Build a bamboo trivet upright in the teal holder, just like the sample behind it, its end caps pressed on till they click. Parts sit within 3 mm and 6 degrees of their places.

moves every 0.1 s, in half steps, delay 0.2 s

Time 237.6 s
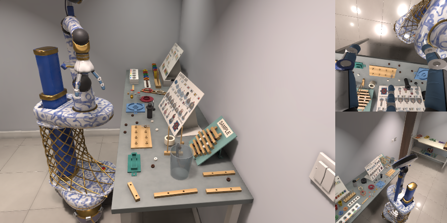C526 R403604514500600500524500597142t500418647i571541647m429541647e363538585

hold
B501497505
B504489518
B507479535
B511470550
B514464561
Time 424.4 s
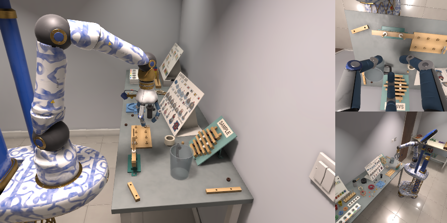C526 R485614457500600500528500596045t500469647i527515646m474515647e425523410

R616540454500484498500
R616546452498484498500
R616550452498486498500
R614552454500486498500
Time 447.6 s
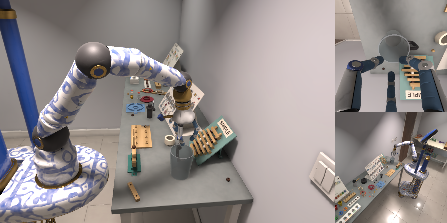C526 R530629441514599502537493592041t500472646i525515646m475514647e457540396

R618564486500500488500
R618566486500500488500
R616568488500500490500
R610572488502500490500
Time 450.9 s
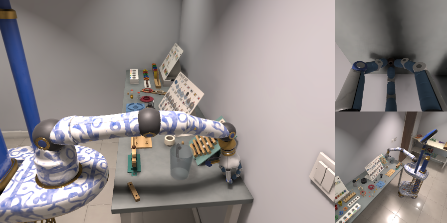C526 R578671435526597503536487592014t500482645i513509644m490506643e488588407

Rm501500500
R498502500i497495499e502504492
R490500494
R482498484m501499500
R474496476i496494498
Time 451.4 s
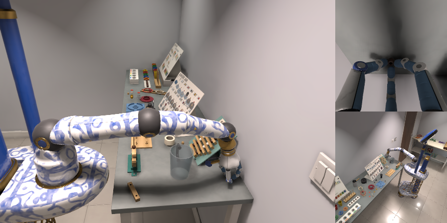C526 R578671435526597503536487592013t500483645i513509644m491506643e488588406

R468498474t500501500i499495499m498501501
R466498472t500501500i501497500m496502502
R466498472
R468500474m498501501
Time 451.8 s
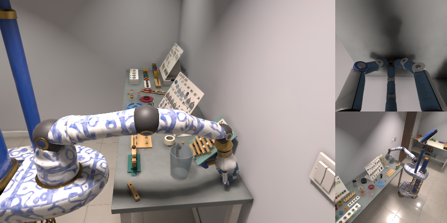C526 R572671431526596503536487592013t500482645i513509645m491505643e485579398

R472500478
R482500486t500501500i499499500m501500500
Rt500499500i500501500
Rt500498500i501501500m499500500
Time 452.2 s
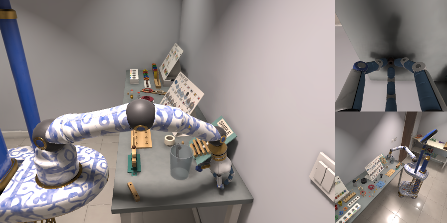C526 R566671426526596504536487592016t500482646i514508646m488507645e483574394

Rt500497500i502501500m498501500
hold
hold
Rt500498501
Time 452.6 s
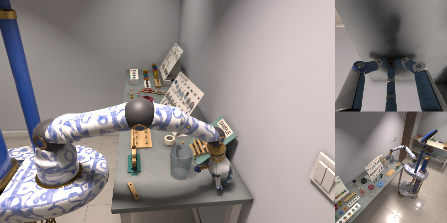C526 R566671426526597504536487592020t500480645i516510646m487507645e482574393

R500498500
R500490500500500502500t500498501
R500482500498500506500t500496500i502501500m498501500
R500478498498500512500t500498500i503501500m495503501
R498480498496500520500i504502500m494503501
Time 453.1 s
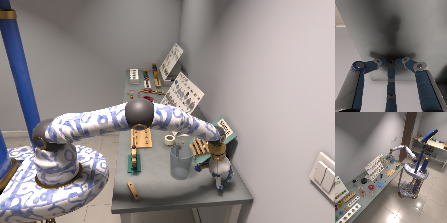C526 R566669426524597503537488592022t500478646i516510646m487508645e482574394

R496482498496500526500m495503501
R496482502496500528500
R496484500496500522500i501500501m498501501
R496488500498500516500
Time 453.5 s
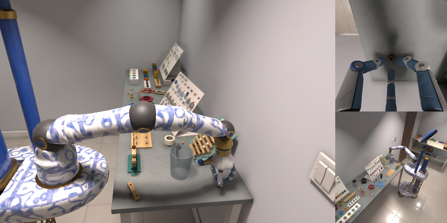C526 R565665425510600501538495592029t500476646i520512646m481511646e484578397

Rm499501501
hold
hold
R500512500t500501501i499499500m501499500
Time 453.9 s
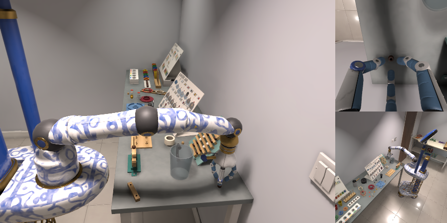C526 R564664425500600500538500593031t500476646i520512647m480512647e487584402

R498526502500498500500t500502499i495497498m505497498
R498532502t500501500i499499500m501499500
R500528500
R500524500i502501501
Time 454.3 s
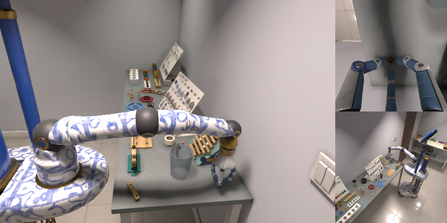C526 R564667426500600500537500593027t500478646i518510646m482511646e487585402

R500520500
hold
R500504500
Rt500502500i498499500m503499500
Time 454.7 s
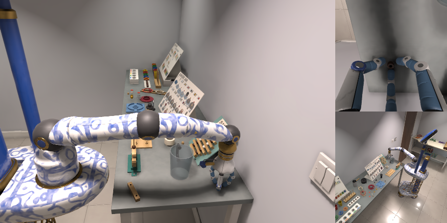C526 R564672426500600500537500593028t500477646i519511646m481511647e488588402

Rt500504500i496498500m504498500
Rt500504500
Rt500504500i496498500m504498500
Rt500504500i496498500m504498500
Rt500504500i496498500m504498500
Rt500504500i496498500m504498500
